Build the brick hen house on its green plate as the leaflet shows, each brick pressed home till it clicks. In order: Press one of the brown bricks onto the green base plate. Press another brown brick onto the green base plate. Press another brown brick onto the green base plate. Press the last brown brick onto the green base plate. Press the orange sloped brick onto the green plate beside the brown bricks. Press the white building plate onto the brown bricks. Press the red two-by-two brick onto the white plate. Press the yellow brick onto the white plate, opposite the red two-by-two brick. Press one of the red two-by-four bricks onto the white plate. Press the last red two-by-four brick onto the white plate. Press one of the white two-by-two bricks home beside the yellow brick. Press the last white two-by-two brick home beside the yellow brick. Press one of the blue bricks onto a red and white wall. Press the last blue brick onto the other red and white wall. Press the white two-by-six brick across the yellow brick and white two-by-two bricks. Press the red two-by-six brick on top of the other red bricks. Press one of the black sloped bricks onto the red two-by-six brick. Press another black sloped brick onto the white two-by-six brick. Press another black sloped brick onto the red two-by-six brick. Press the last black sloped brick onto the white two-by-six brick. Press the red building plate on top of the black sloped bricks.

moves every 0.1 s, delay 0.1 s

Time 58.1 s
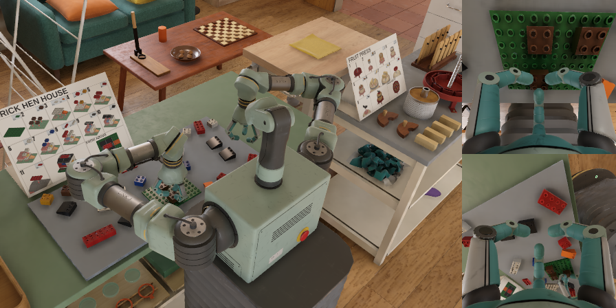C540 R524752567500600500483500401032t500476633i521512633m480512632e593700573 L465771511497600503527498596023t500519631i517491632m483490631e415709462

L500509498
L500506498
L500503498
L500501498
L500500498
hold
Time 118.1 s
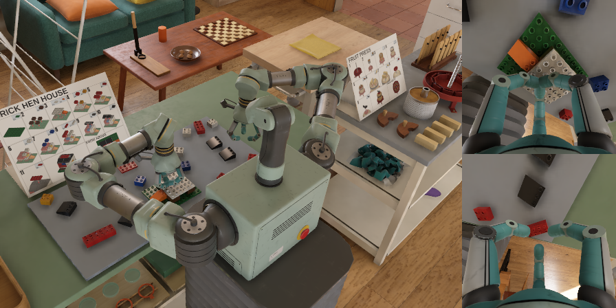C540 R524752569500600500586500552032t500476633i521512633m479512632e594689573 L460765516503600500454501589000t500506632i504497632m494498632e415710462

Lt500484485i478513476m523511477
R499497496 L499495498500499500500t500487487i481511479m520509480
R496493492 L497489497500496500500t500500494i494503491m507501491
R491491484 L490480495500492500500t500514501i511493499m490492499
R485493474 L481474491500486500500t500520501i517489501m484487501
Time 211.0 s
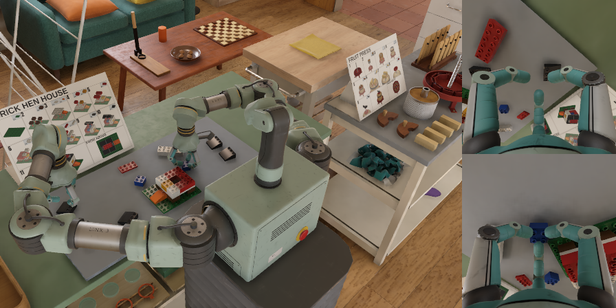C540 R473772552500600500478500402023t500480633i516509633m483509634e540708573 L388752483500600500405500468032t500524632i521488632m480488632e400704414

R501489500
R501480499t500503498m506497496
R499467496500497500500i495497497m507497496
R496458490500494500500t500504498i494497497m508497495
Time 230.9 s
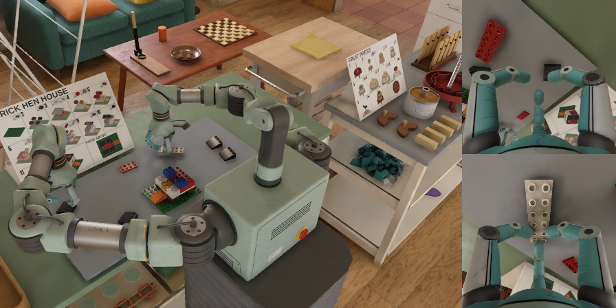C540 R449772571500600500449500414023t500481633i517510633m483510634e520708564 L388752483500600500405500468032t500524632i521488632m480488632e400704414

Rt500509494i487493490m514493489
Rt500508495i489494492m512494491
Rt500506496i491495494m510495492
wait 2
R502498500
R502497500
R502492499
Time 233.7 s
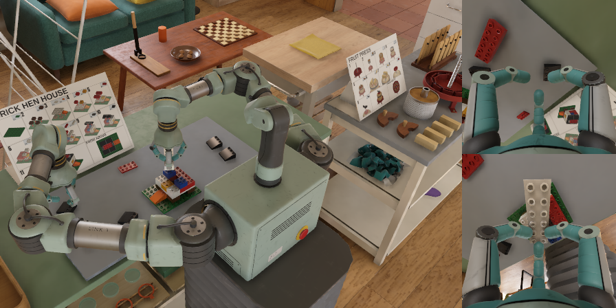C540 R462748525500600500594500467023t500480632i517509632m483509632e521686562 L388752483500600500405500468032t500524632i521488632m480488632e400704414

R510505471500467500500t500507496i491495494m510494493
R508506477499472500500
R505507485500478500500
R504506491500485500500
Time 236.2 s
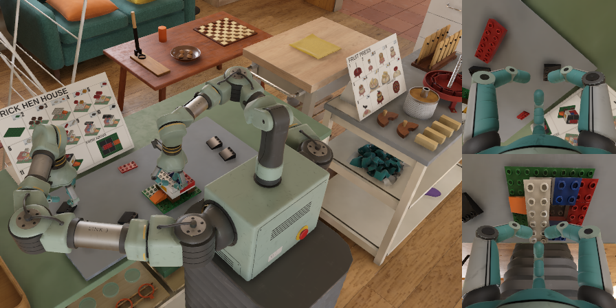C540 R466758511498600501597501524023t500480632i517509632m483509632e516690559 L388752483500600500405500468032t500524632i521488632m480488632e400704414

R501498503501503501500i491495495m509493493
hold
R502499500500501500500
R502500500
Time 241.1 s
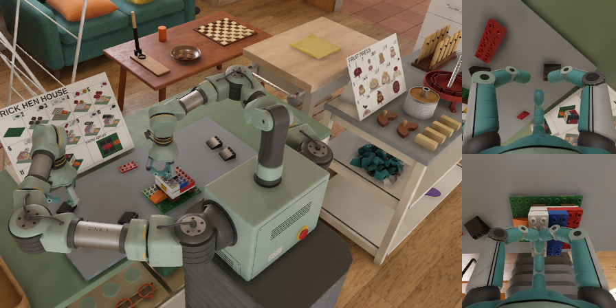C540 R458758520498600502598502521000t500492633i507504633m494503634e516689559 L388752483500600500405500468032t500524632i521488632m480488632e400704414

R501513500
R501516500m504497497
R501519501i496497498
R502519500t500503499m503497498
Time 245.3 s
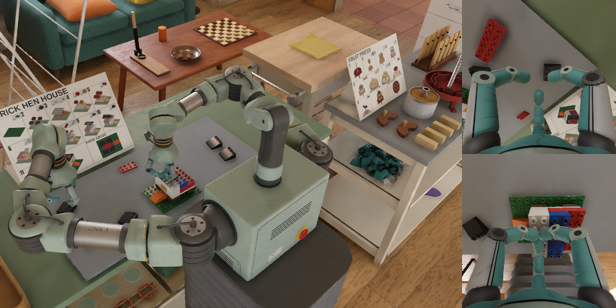C540 R458758520498600502598502521001t500491633i507503633m492503632e516689559 L388752483500600500405500468032t500524632i521488632m480488632e400704414

Rt500500499i498498498m501499499
hold
hold
R502503500
R502508500
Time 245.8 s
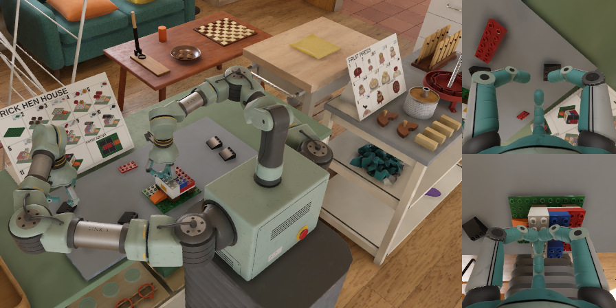C540 R458759520498600502598502521000t500491631i507502632m493503631e516689559 L388752483500600500405500468032t500524632i521488632m480488632e400704414

R502511500t500501500
R502514500t500504498i494496496m505497497
R502515500t500511493i485492488m514492489
R502516500t500517488i478488479m521489480
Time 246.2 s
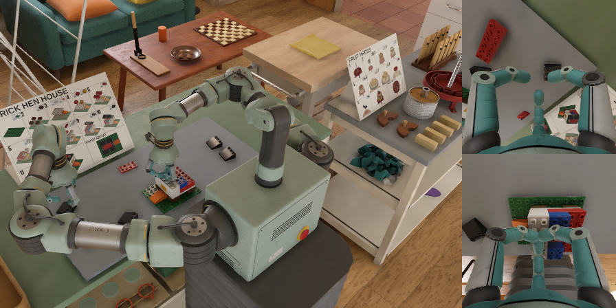C540 R458760520497600502598503521000t500492629i506502629m494502629e516690559 L388752483500600500405500468032t500524632i521488632m480488632e400704414

Rt500517489i477487479m521489480
R502514500
R502511500
R502507500i477487479m522488480
R502503500t500516489m522488480
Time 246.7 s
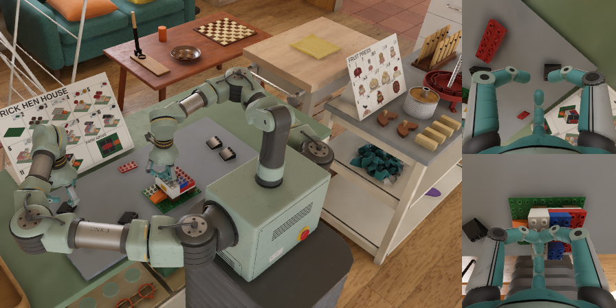C540 R458759520497600502598502521000t500493629i506503630m494503629e516690559 L388752483500600500405500468032t500524632i521488632m480488632e400704415

R502499500
R502495500
R502490500t500516487i477487477m522488478
R502487500
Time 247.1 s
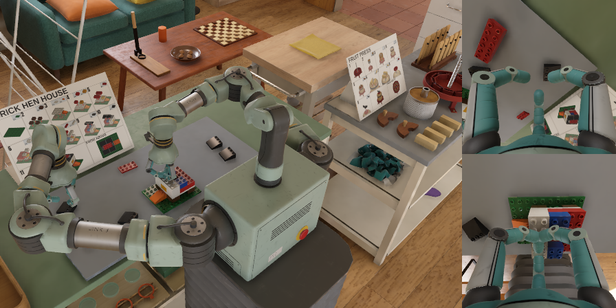C540 R458759520498600502598502521000t500494631i505503631m494502631e516689559 L388753483500600500405500468032t500524632i521488632m480488632e400704414

R503487499t500517486
R503491499
hold
Rt500515487i479488478m521489479
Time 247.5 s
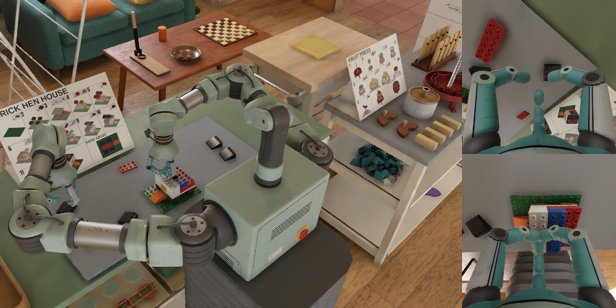C540 R458755520498600502598502521000t500494631i505503631m494503631e516687559 L388752483500600500405500468032t500524632i521488632m480488632e400704414

Rt500511491i483491484m517492485
Rt500507494i487494489m512495490
R502499499t500503497i493497494m507498495
R506499494t500499500i498501499m501501499
R511499489t500498500i499501499m501502500
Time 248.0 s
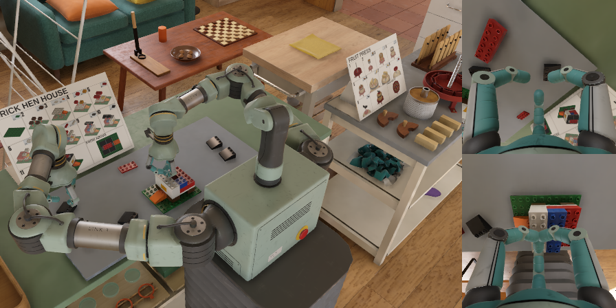C540 R458755520498600502598502521000t500492631i506503632m494503631e516687559 L388752483500600500405500468032t500524632i521488632m480488632e400704414

R516499484
R517499483
R517499483t500504497i494498495m505498496
R516500484t500511492i485493486m514493487
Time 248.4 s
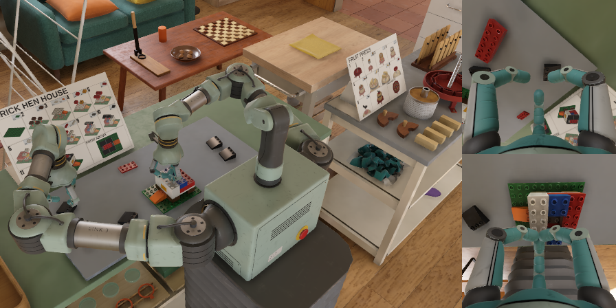C540 R463755515498600502598502521001t500491631i507504632m493504632e517687559 L388752483500600500405500468032t500524632i521488632m480488632e400704414

R512506489t500516487i478489477m521489478
R507512494t500513490i482490482m517490483e498514502
R503516499t500508494i487493488m512493489
R501515500t500504497i492496493m507496494
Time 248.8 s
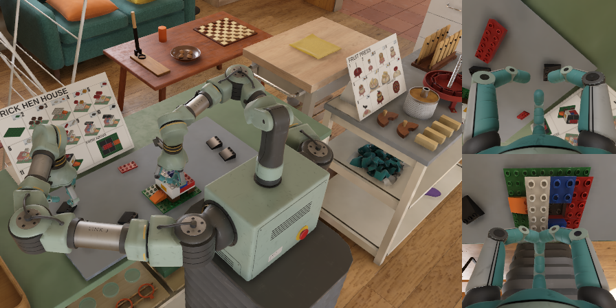C540 R466759511498600502598502521000t500494630i505503630m495504630e516690560 L388752483500600500405500468032t500524632i521488632m480488632e400704414

R501512500t500499500i497499498m502499498
R501513500t500497502i501501501m498500501
R501514500t500497502
R501514500t500497503
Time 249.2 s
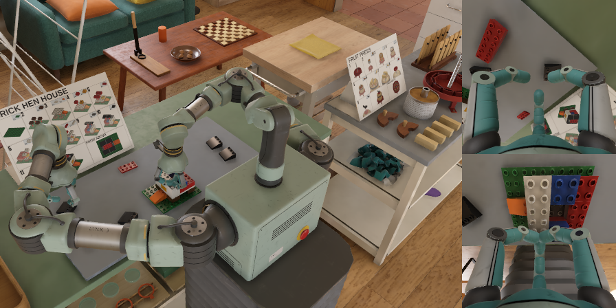C540 R466760511497600502598502521000t500493628i506504629m494505628e516691560 L388752483500600500405500468032t500524632i521488632m480488632e400704414

R502514500i501500502
Rm497500503
R502510501
R502506501i502500503
R502502500t500497504
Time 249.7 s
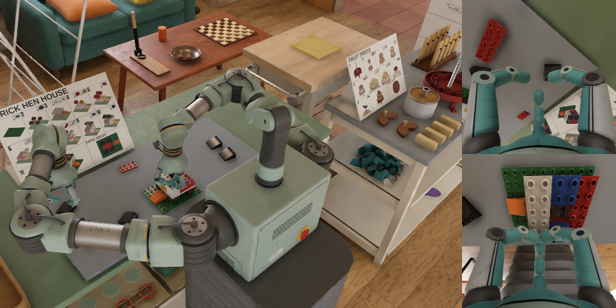C540 R466760511498600502598502521000t500493627i506504628m494505628e516691560 L388752483500600500405500468032t500524632i521488632m480488632e400704415

R502498500m496500503
R502493500
R502489501
R502486501t500506497i492495494m509495494
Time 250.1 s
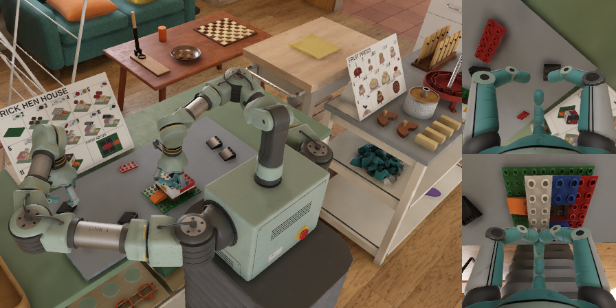C540 R466759511498600502598501521003t500491631i508504630m491505630e516690560 L388753483500600500405500468032t500524632i521488632m480488632e400704414

R502487500t500514489i482490483m518489484
R502491499t500517486i479488478m521488479
Rt500516488i479488479m520488480
Ri479488480m521488481
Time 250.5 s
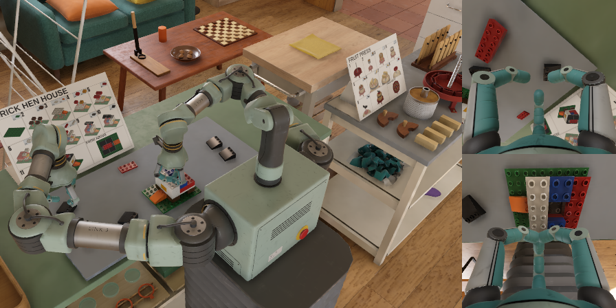C540 R466755511498600502598502521000t500493629i506503629m494503629e516688560 L388752483500600500405500468032t500524632i521488632m480488632e400704414

Rm521488480
Rt500514489i480489481m519489482
R502498500t500512490i483491483m517491484
R502493500t500505494i490495490m510495490
R501488500t500491501i505504499m495504499
R501483500499500499500t500481502i517511502m484510502
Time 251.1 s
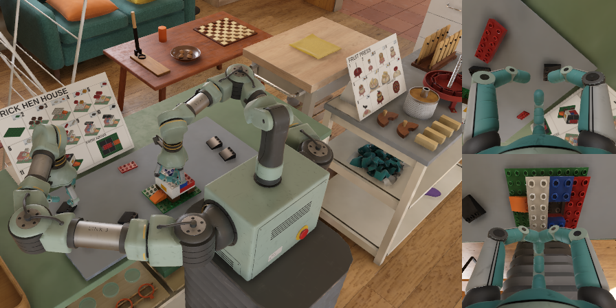C540 R466754511498600502598502521000t500493630i506502630m494503630e517686559 L388752483500600500405500468032t500524632i521488632m480488632e400704414

R501482500t500481504i518512504m483511504
R501486500t500488501i513508503m487508503
R501491500499500499500t500497500m495503501
Ri501500500
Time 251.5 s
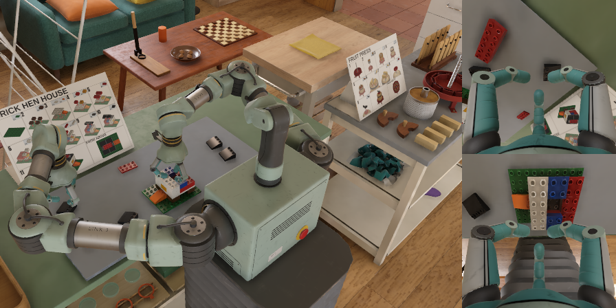C540 R466749511499600501598501521035t500474633i522513633m478513632e517683559 L388752483500600500405500468032t500524632i521488632m480488632e400704414

Rt500501500
Rt500501500i499499500
Rm501499500
hold
B500500499
Rt500501500i499499500 B500500489
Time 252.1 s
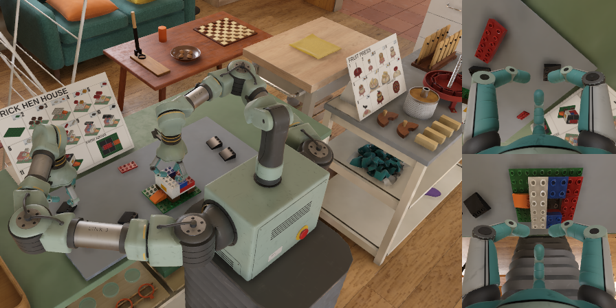C540 R466749511500600500598500521034t500475632i522513633m479513632e517683559 L388752483500600500405500468032t500524632i521488632m480488632e400704414

R502498500 B500500471
B500500454
B500500448
B500500454
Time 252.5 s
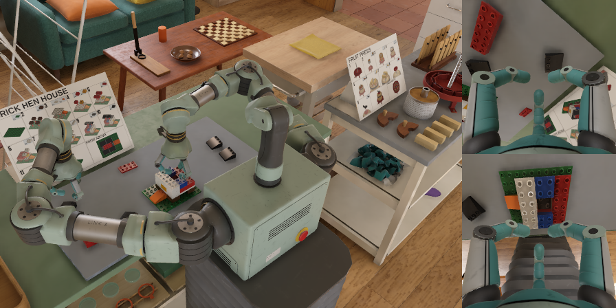C540 R471748516500600500599500514032t500476632i521512633m479512632e525683560 L391752493501600500403501475032t500524632i521488632m480488632e398704424

B500500470
hold
hold
hold
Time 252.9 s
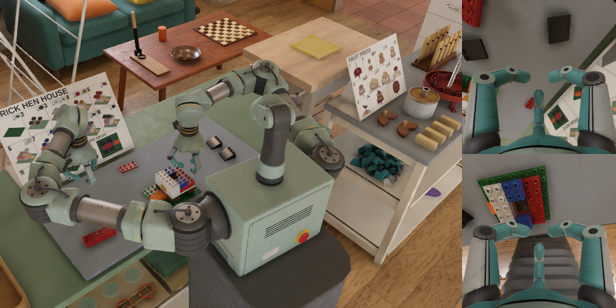C540 R478748522500600500600500505032t500476632i521512633m479512632e536683561 L396752506500600500401500484032t500524632i521488632m480488632e397704436

hold
hold
hold
R506495504 L505494495500503500500
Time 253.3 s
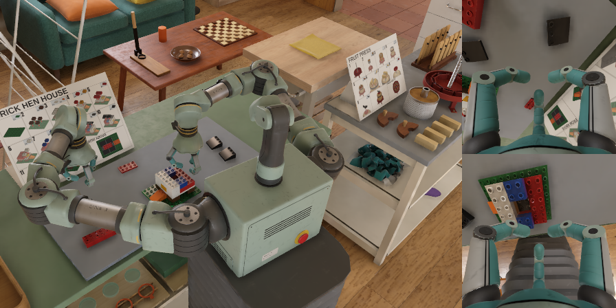C540 R478748521500600500600500505032t500476632i521512633m479512632e536683561 L396752506500600500401500483032t500524632i521488632m480488632e397704436

R510490509 L508491488500506500500
R520487519 L515490478500511500500
R529488528 L522493469500515500500
R539491538500501500500 L531499459500519500500
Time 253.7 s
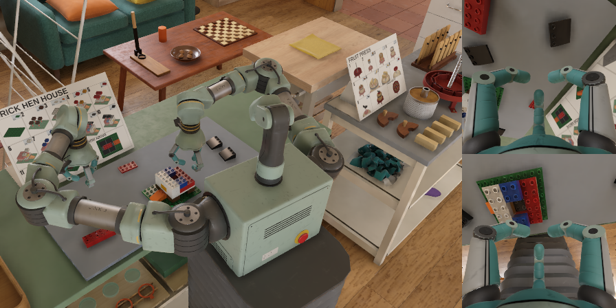C540 R480746524500600500600500506032t500476632i521512633m479512632e539682562 L398751503500600500401500489032t500524632i521488632m480488632e396703433

R545493545 L535504452500521500500
R548496549 L537512448500522500500
R549497550 L536518449499522500500
R549499550 L532524455499520500500
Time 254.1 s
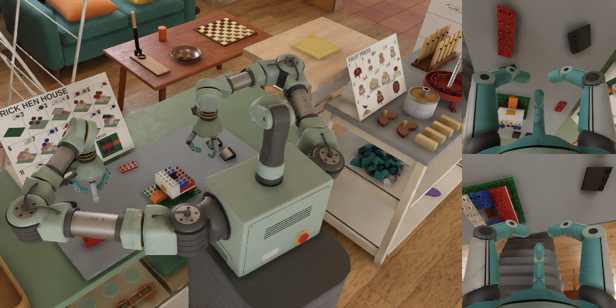C540 R494744539499600500600501505032t500476632i521512633m479512632e559680568 L409752488500600501401500513032t500524632i521488632m480488632e395704419

R549500550500501500500 L526528463499517500500
R549502551 L517527475500512500500
R549504551 L511524485500508500500
R549505550 L505516494
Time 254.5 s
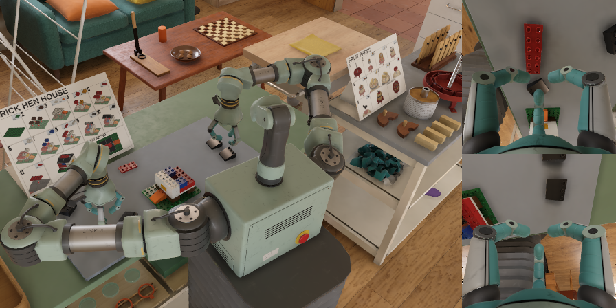C540 R511744557499600500600501504032t500476632i521512633m479512632e580681570 L418761474499600500406499534032t500524632i521488632m480488632e396708407

R548508549500501499500 L503510497
R544509545
R538511539
R529512530
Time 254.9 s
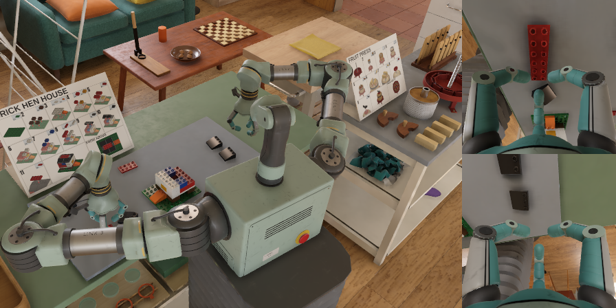C540 R527747574500600499600500503032t500476632i521512633m479512632e597684568 L420766472499600500407499538032t500524632i521488632m480488632e396710406

R521513521
R512511512
R506507505
R502503500
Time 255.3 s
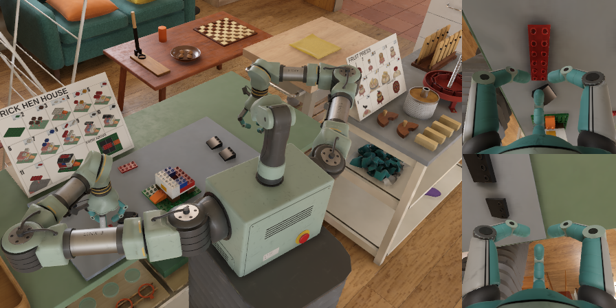C540 R536752583500600499600500503032t500476632i521512633m479512632e604687567 L420766472499600500407499538032t500524632i521488632m480488632e396710406

hold
hold
hold
hold
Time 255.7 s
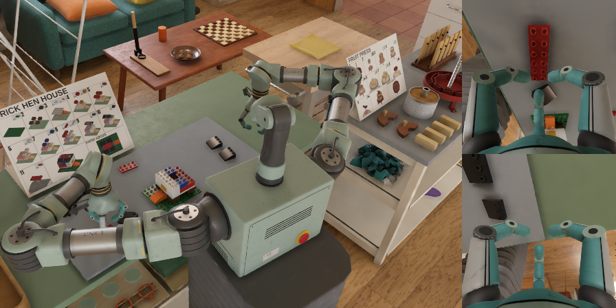C540 R536753583500600499600500503032t500476632i521512633m479512632e604688567 L420766472499600500407499538032t500524632i521488632m480488632e396710406

hold
R500499499
hold
R500499498
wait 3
L501506499
L501512499500501499500
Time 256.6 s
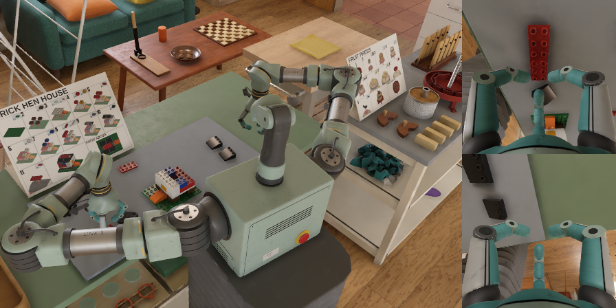C540 R536753583500600499600500503032t500476632i521512633m479512632e604688567 L420766472499600500407499538032t500524632i521488632m480488632e396710406

L501516498
L500513498
L500508499
L501504499
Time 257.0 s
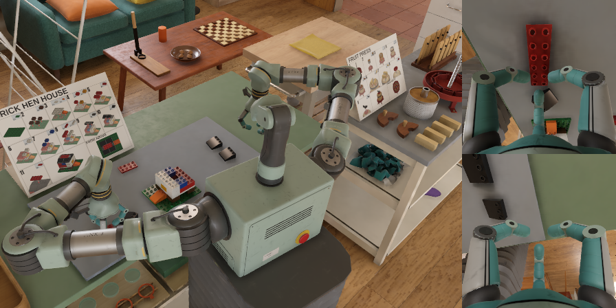C540 R536753583500600499600500503032t500476632i521512633m479512632e604688567 L420771472500600500408500538032t500524632i521488632m480488632e397712405

hold
L501500499
hold
hold
Lt500495500i496502500m504502500
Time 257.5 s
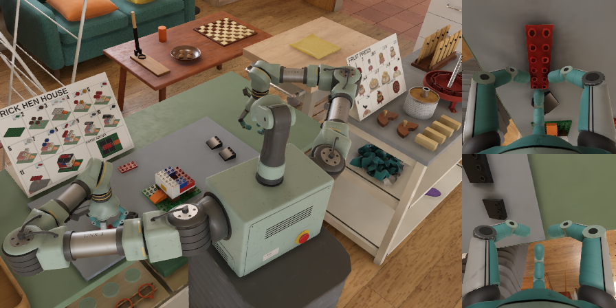C540 R536753583500600499600500503032t500476632i521512633m479512632e604688567 L420772472500600500408500538032t500524632i521488632m480488632e397713405

hold
Lt500495500i496502500m504502500
Lt500496500i496502500m504502500
Lt500502500i499500500m504503500
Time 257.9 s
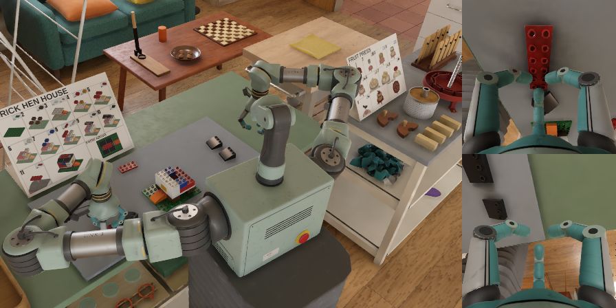C540 R536753583500600499600500503032t500476632i521512633m479512632e604688567 L420772472500600500408500538023t500519633i518490633m483490632e397713405

Lt500498498i495503497m504503497
hold
Lt500495498i494504497m505503496
Li493504496m506503496
Lt500494498i493505496m507504496
Lt500494497i492506495m508504495
L501498499t500493497i491506495
L501493499t500493496i491507494m509505494
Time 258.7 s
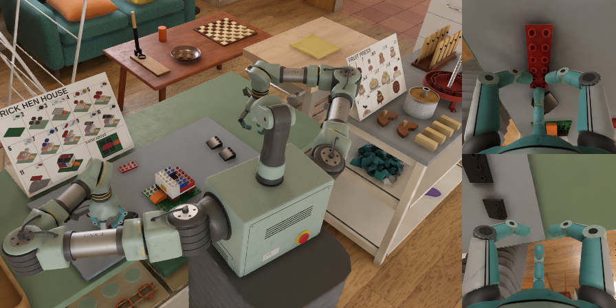C540 R536753583500600499600500503032t500476632i521512633m479512632e604688567 L420772472500600500408500538022t500520633i517490633m484491633e397713405

L501485500t500492496i490507493m510506493
L504475503500504500500t500492495i489508492
L510466508500510500500t500491495i488508492m511507492
L521461517500519500500t500491494m512507491
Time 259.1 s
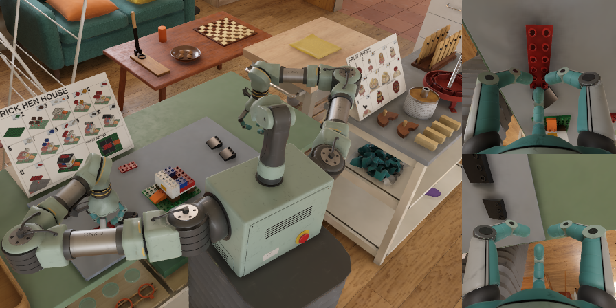C540 R536753583500600499600500503032t500476632i521512633m479512632e604688567 L421765473500600500409500542022t500520633i517490633m484491633e396710407

L533460528500526500500t500490494i487509491
L543465537500532500500i487509490m513508490
L550471542500534500500t500489493i486510490m514508490
L552478544500535500500
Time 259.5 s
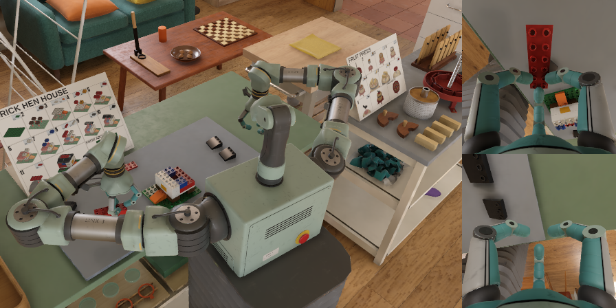C540 R536753583500600500600500503032t500476632i521512633m479512632e604688567 L431754483500600500425500567022t500520633i517490633m484491633e395705420

L554484544500535500500
L554488545500535500500i485510489
R500498499 L554491545500536500500
L554495545501536500500
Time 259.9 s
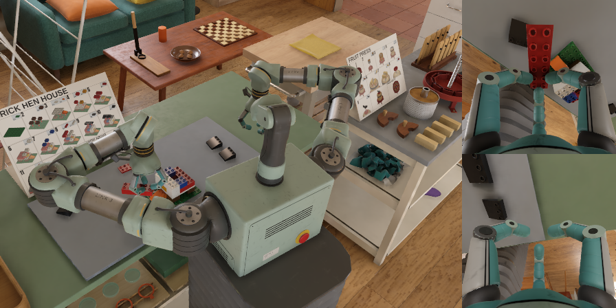C540 R536753583500600499600500503032t500476632i521512633m479512632e604688567 L450749499500600499460501591022t500520633i517490633m484491633e400700447

L554498545501536499500
L552501543501535499500
L546504539500532499500
L537506530501528500500
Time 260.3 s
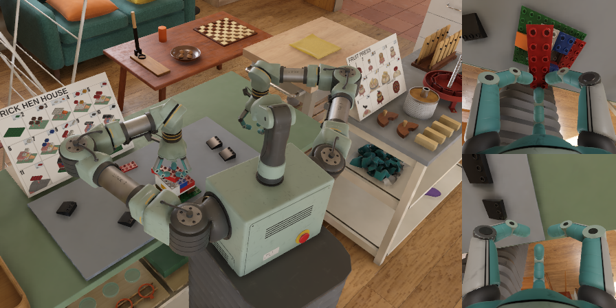C540 R536753584500600499600500503032t500476632i521512633m479512632e604688567 L468748515500600499502501600022t500520633i517490633m484491633e411696470

L526508521501522500500
L516508512501515499500
L507506505501509499500
L502504501
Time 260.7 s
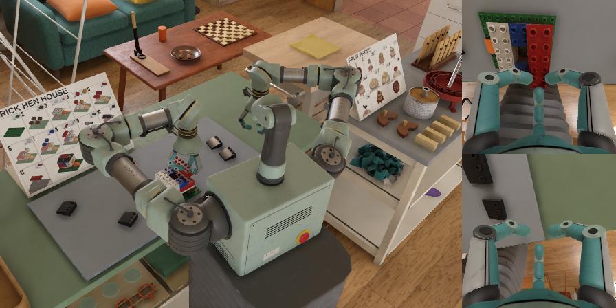C540 R536753584500600499600500503032t500476632i521512633m479512632e604688567 L477751523500600500527501596022t500520633i517490633m484491633e420695481

L500501499501502500500
hold
hold
hold
hold
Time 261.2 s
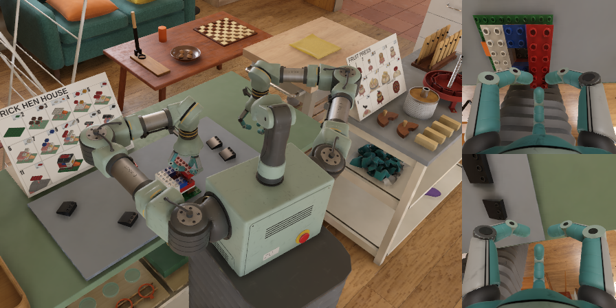C540 R536753584500600499600500503032t500476632i521512633m479512632e604688567 L478752523500600500530500595022t500520633i517490633m484491633e421696482

hold
L499498498
Li486511489m514509490
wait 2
L499501498501499501500
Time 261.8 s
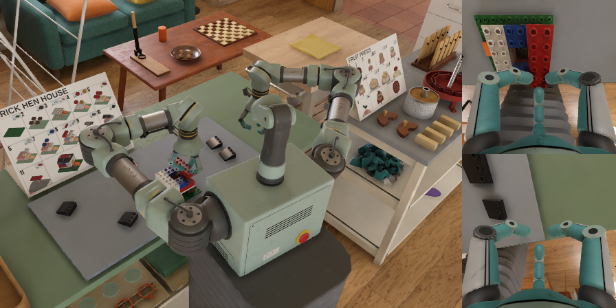C540 R536753584500600499600500503032t500476632i521512633m479512632e604688567 L477752523500600500530500595022t500520633i517491633m485491633e420696482

L499503497503498501500
L499506497
L499507498
L499508498
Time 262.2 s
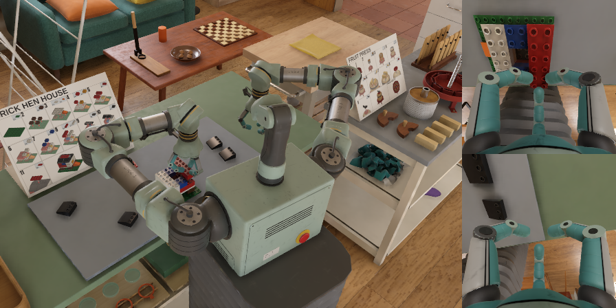C540 R536753584500600499600500503032t500476632i521512633m479512632e604688567 L477754523499600503528498596022t500520633i517491633m485491633e420697481

L500508498
L500507498
L500505499
hold
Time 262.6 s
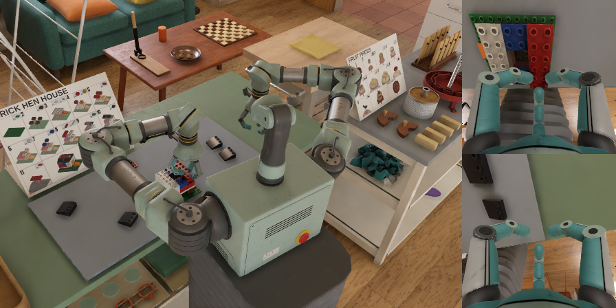C540 R536753584500600499600500503032t500476632i521512633m479512632e604688567 L477757522499600503528498596022t500520633i517491633m485491633e420699481

hold
L500499498
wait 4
L499499498
L499500498501499500500
hold
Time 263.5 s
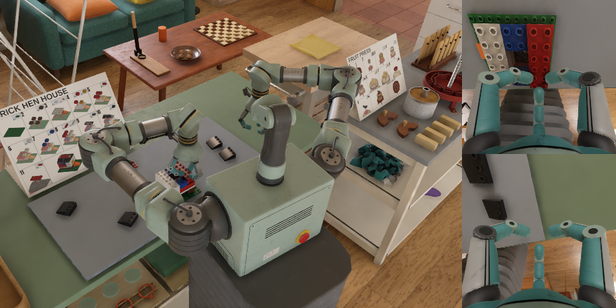C540 R536753584500600499600500503032t500476632i521512633m479512632e604688567 L477757522499600503528498596022t500520633i517491633m485491633e420700481

L500501498
hold
L500501498
L500501498
